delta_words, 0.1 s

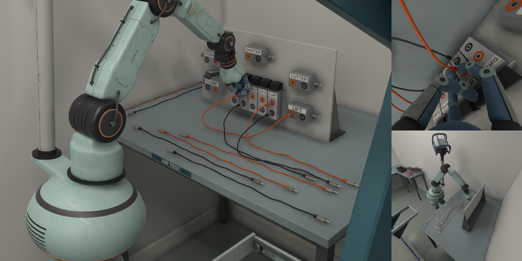R 138 666 1715, 28 90 34, 56 -44 70, 18, tips 0 28 102, 13 3 143, -6 -8 138. Base. Camera 778, -2 43 90, 100 4 0

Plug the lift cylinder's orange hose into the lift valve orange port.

R left 4 down 2 near 4 tipnear 1 tipleft 1 close 16t500500500i491500497m506510500 B500500500
